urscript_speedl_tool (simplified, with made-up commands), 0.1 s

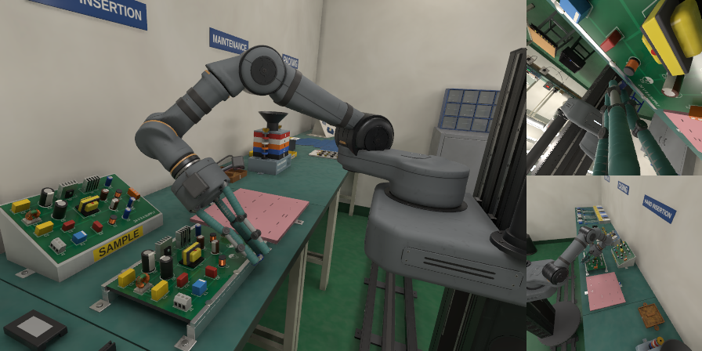R 5 299 501, 69 66 -29, -61 75 26, 16. Base. Camera 353, 1 28 96, 100 -5 0

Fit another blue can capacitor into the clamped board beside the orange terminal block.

speedl(in_tool([-0.001, 0.007, -0.020, -0.46, 0.06, 0.02]), a=5)
rq_move(230)
set_base([0.000, 0.000, 0.00])
